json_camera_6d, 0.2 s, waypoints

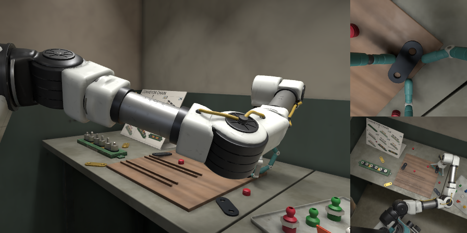R 241 202 775, -10 98 17, 76 19 -62, 47, tips 0 -30 167, 26 15 167, -26 15 167. Base. Camera 285, 2 -99 -13
{"arm": {"position": [0.241, 0.202, 0.775], "rotation": [0.642, -0.068, 0.764, 0.760, 0.190, -0.622], "gripper": 0.047, "thumb": [0.000, -0.030, 0.167], "index": [0.026, 0.015, 0.167], "middle": [-0.026, 0.015, 0.167]}, "base": [0.000, 0.000, 0.000]}

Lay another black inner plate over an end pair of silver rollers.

{"arm": {"position": [0.241, 0.202, 0.775], "rotation": [0.642, -0.068, 0.764, 0.760, 0.190, -0.622], "gripper": 0.038, "thumb": [0.000, -0.025, 0.167], "index": [0.022, 0.013, 0.167], "middle": [-0.022, 0.012, 0.167]}, "base": [0.000, 0.000, 0.000]}
